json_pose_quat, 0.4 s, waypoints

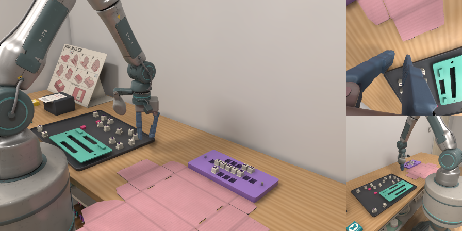R 480 54 844, -1 -1 -100, -86 50 1, 25. Base. Camera -66 -869 1371, 55 74 -38, 81 -59 2
{"arm": {"position": [0.480, 0.054, 0.844], "rotation": [0.007, 0.499, -0.867, 0.000], "gripper": 0.025}, "base": [0.000, 0.000, 0.000]}

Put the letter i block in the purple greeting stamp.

{"arm": {"position": [0.394, 0.179, 0.845], "rotation": [0.005, 0.346, -0.938, -0.004]}}
